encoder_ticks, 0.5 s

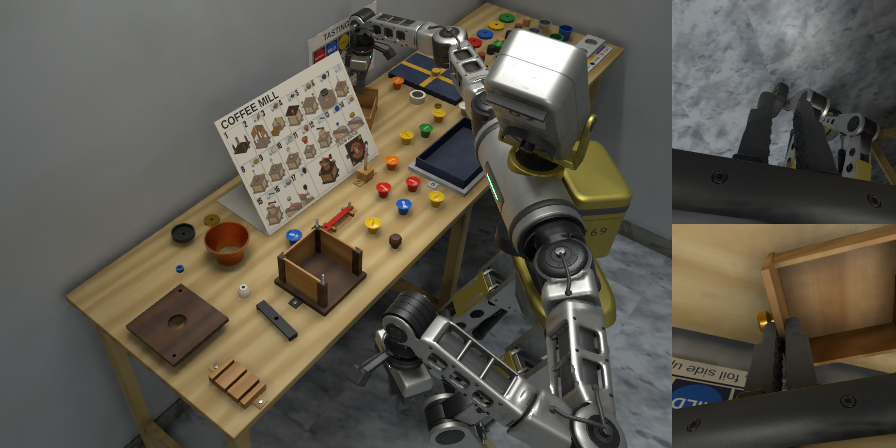R joints 79 89 -89 44 -83 82 152, 262 -737 70, 0 0 -100, 30 95 0, 5. L joints 67 79 -49 121 -84 108 56, 341 344 182, 0 0 -100, 25 -97 0, 18. Torso joints 324. Base. Camera 501 907 1140, -7 -71 -70, -99 10 0
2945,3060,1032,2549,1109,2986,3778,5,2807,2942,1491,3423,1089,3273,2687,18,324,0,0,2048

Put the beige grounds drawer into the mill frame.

2990,3169,1101,2734,1035,3072,3751,0,2807,2943,1491,3423,1089,3272,2686,18,324,0,0,2048
